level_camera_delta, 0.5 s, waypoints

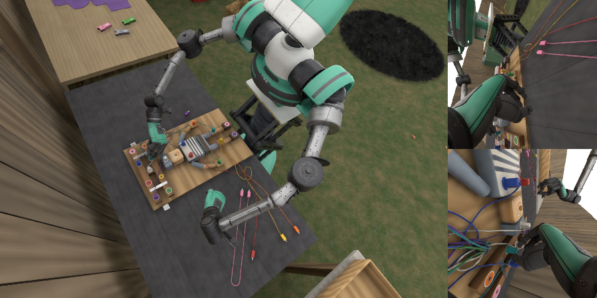R -213 867 416, -49 70 -52, 72 -1 -69, 9, tips 22 30 125, 21 63 126, 5 45 116, -9 33 67, -20 34 60. L 42 862 211, -37 90 25, -56 0 -83, 9, tips 21 -30 124, 21 -63 125, 5 -44 116, -9 -33 67, -20 -34 60. Base. Camera 928, 11 88 46, 99 -12 0

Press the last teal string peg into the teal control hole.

R498516494500500500501t500500500i500499500m500501501r500500500l501500500 L500500501500500500501t500500500i500500500m500500500r500500501l501500500 B500500500
